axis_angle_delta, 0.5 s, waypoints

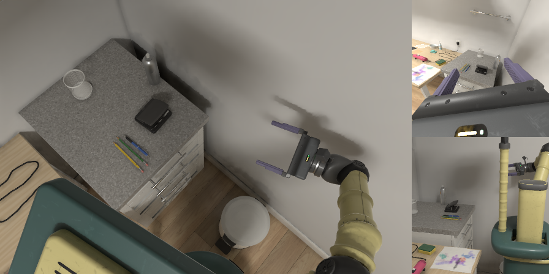R 482 190 486, -29 95 -10, 87 30 38, 102. Camera 144 115 1274, 28 25 -93, 67 -74 0

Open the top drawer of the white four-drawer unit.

position: -4.8 6.2 -11.7; rotation: -0.21 -0.97 0.12 19.9; gripper: 7.8
